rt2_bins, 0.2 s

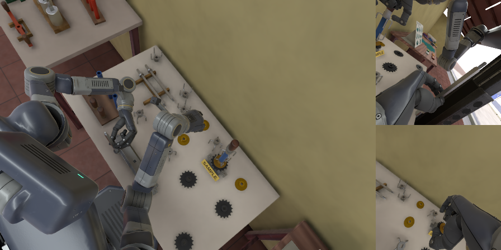R 476 64 1014, 0 0 -100, 100 0 0, 25, tips 16 19 106, 17 74 107, 6 44 74, -10 40 66, -21 39 60. L 226 183 966, -94 -29 -17, -30 95 1, 5, tips 15 -37 124, 23 -57 126, 6 -58 125, -10 -43 56, -21 -40 54. Base. Camera 164 -177 1946, 31 24 -92, 78 -61 10

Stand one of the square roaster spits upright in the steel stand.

0 128 126 128 128 128 128 191 128 128 128 128 128 128 128 128 128 128 128 128 128 128 128 128 127 128 129 128 128 255 128 128 128 128 128 128 128 128 128 128 128 128 128 128 128 125 148 115
